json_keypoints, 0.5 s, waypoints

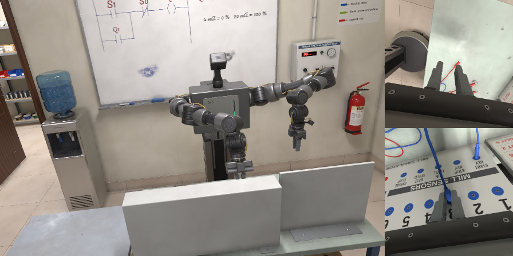R 733 -28 230, 48 -1 -88, 1 100 0, 11. L 398 360 212, 0 0 -100, 100 0 0, 24. Base. Camera 1724 -261 960, -92 4 -39, 8 99 -9
{"right": {"points": [675.9, -26.9, 336.0, 732.8, -43.4, 230.5, 733.1, -12.6, 230.3]}, "left": {"points": [398.0, 360.3, 332.5, 420.2, 360.2, 212.5, 375.7, 360.2, 212.5]}, "base": [0.0, 0.0, 0.000]}

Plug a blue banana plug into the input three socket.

{"right": {"points": [681.6, -27.0, 335.6, 740.9, -38.2, 231.4, 741.2, -18.2, 231.3]}, "left": {"points": [400.1, 360.2, 331.7, 422.0, 360.1, 211.7, 377.5, 360.0, 211.8]}, "base": [0.2, 0.0, 0.000]}
